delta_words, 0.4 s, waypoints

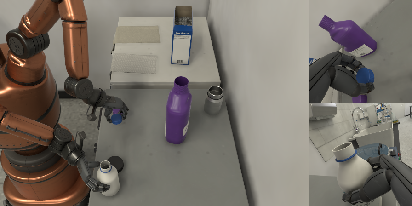R -155 951 531, 93 37 -1, -2 0 -100, 65, tips 13 2 105, 18 79 106, 3 80 105, -11 79 102. L -131 855 713, 0 100 -1, -92 -1 -38, 33, tips 13 -16 104, 17 -61 105, 3 -62 106, -10 -55 102. Camera 1033, 1 73 68, 100 -1 0

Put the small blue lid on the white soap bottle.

R right 0 tipaway 0 close 15t500516500i500492501m500495500r500497500 L left 17 up 28 near 95 ccw 24 tipleft 1 close 15t501485497i500510498m500505498r500500500
